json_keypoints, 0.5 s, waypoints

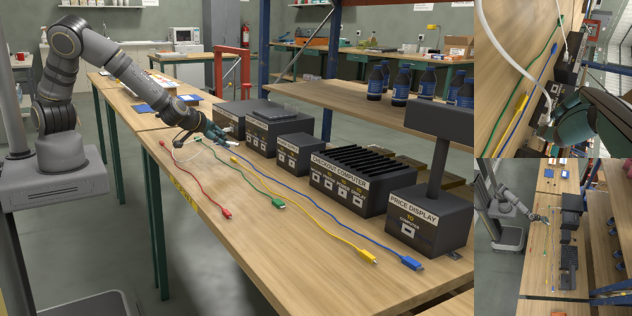R 534 -170 79, 69 -37 -62, 49 87 3, 3, tips 16 29 105, 13 51 106, 6 38 52. Base. Camera 67 -1182 444, 41 84 -35, 90 -44 0
{"arm": {"points": [450.2, -125.3, 152.7, 527.9, -180.1, 78.5, 539.1, -160.1, 79.1], "thumb": [16.4, 29.3, 104.7], "index": [13.3, 51.5, 105.5], "middle": [5.7, 38.0, 52.5]}, "base": [0.0, 0.0, 0.000]}

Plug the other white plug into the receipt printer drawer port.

{"arm": {"points": [503.1, -65.2, 140.3, 597.9, -69.9, 66.1, 597.2, -49.9, 66.7], "thumb": [14.1, 50.2, 95.7], "index": [16.8, 30.3, 96.5], "middle": [5.7, 38.1, 52.4]}}
